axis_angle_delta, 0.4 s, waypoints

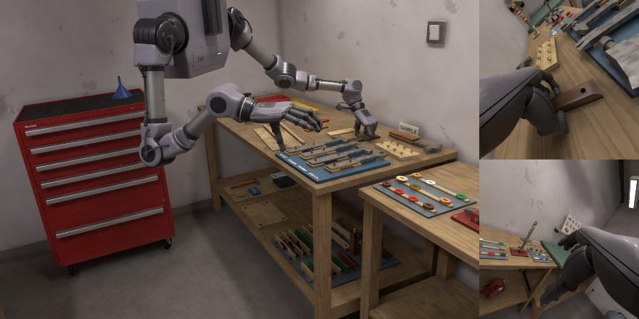R 494 -250 276, 53 18 -83, 82 13 56, 96, tips 15 -12 123, 26 105 124, 5 106 125, -16 106 122, -40 102 103. L 497 542 -2, 0 0 -100, -83 56 0, 18, tips 15 -24 108, 23 -68 109, 5 -44 66, -11 -40 59, -27 -38 54. Base. Camera 844 -1170 606, -47 80 -36, 88 47 -8

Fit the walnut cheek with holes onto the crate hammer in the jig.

right position: 0.0 0.0 0.0
left position: -0.1 -0.9 5.9; rotation: 0.05 -0.01 1.00 0.5; gripper: 0.3; thumb: 0.3 -1.8 -0.6; index: -0.1 1.6 -0.8; middle: 0.0 0.0 -0.3; ring: 0.0 -0.1 -0.2; little: 0.0 -0.1 -0.2
base: 0.0 0.0 0.0
